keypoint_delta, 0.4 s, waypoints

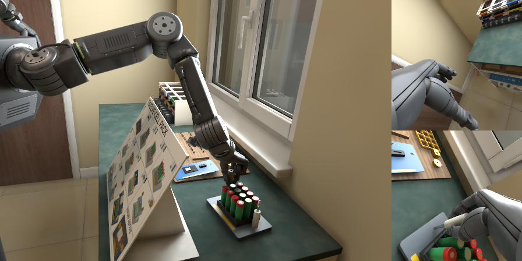R 128 427 676, 9 99 -8, 70 0 71, 7, tips 12 28 105, 20 49 106, 5 46 104, -9 36 47, -19 35 43. L -675 152 1160, 0 100 0, -28 0 -96, 81, tips 13 10 103, 18 -89 104, 3 -90 105, -11 -90 102, -24 -88 86. Base. Camera 500, 2 38 93, 100 -6 0

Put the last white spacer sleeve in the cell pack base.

R500513501505499504495499494t503506498i499494498m500501500r501500500l501499501 L500500500499500500499500500 B500500500
